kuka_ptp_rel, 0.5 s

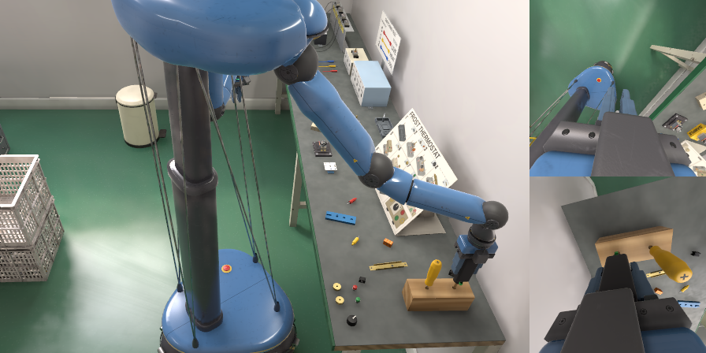R joints 57 38 51 0 -89 66, 390 -694 169, 0 0 -100, -84 55 0, 46. L joints 40 -8 118 0 -110 34, 309 406 185, 0 0 -100, 96 -27 0, 13. Torso joints 834. Base. Camera -608 -1015 1246, 46 59 -66, 81 -58 4

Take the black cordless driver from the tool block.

R: PTP_REL {A1 0.02, A2 -0.12, A3 11.21, A4 0.01, A5 -11.14, A6 0.02}
R: GRIP(36.0)
L: PTP_REL {A1 -0.19, A2 -0.02, A3 0.05, A4 -0.06, A5 -0.02, A6 0.17}
